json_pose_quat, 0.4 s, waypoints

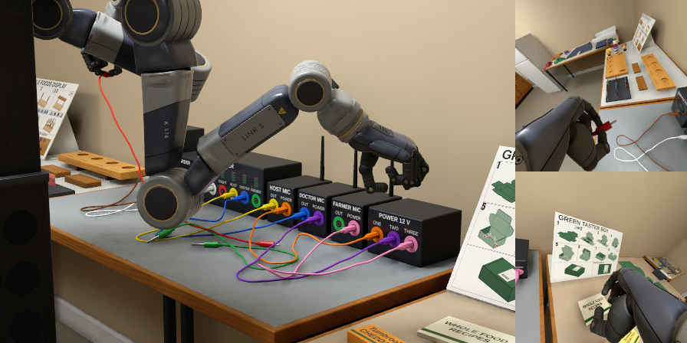R 361 -471 210, 24 4 -97, 71 -69 15, 12, tips 17 28 106, 17 66 107, 6 43 74, -10 40 66, -21 39 60. L 346 447 342, 20 9 -98, 41 -91 0, 0, tips 18 -36 106, 18 -57 109, 7 -45 63, -10 -42 56, -22 -42 51. Base. Camera -620 -1300 504, 62 76 -20, 77 -64 0
{"right": {"position": [0.361, -0.471, 0.210], "rotation": [0.030, 0.910, 0.395, 0.120], "gripper": 0.012, "thumb": [0.017, 0.028, 0.106], "index": [0.017, 0.066, 0.107], "middle": [0.006, 0.043, 0.074], "ring": [-0.010, 0.040, 0.066], "little": [-0.021, 0.039, 0.060]}, "left": {"position": [0.346, 0.447, 0.342], "rotation": [0.021, -0.972, -0.208, -0.108], "gripper": 0.000, "thumb": [0.018, -0.036, 0.106], "index": [0.018, -0.057, 0.109], "middle": [0.007, -0.045, 0.063], "ring": [-0.010, -0.042, 0.056], "little": [-0.022, -0.042, 0.051]}, "base": [0.000, 0.000, 0.000]}

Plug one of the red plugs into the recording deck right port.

{"right": {"position": [0.361, -0.471, 0.211], "little": [-0.022, 0.039, 0.059]}, "left": {"position": [0.330, 0.571, 0.415], "rotation": [0.021, -0.978, -0.176, -0.106], "thumb": [0.021, -0.060, 0.089], "index": [0.024, -0.032, 0.089], "little": [-0.021, -0.041, 0.051]}}
